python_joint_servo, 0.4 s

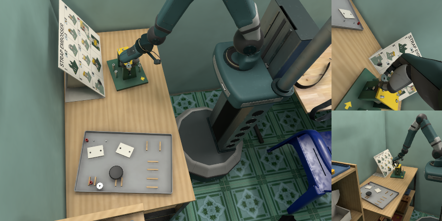R joints 16 27 131 -18 -24, 517 -134 169, 1 -26 -97, 100 4 0, 11, tips 16 28 124, 15 63 125, 7 45 63. Torso joints 719. Base. Camera 580 617 1083, -17 -46 -87, -97 21 8
arm.servo_j([0.285, 0.472, 2.283, -0.306, -0.416])
arm.gripper.move(0.011)
arm.move_thumb(0.016, 0.028, 0.124)
arm.move_index(0.015, 0.063, 0.125)
arm.move_middle(0.007, 0.045, 0.063)
torso.move(0.719)
base.move(0.000, 0.000, 0.000)

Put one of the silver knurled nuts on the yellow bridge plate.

arm.servo_j([0.392, 0.451, 2.307, -0.308, -0.421])
arm.gripper.move(0.000)
arm.move_thumb(0.016, 0.037, 0.122)
arm.move_index(0.017, 0.053, 0.122)
arm.move_middle(0.007, 0.044, 0.063)
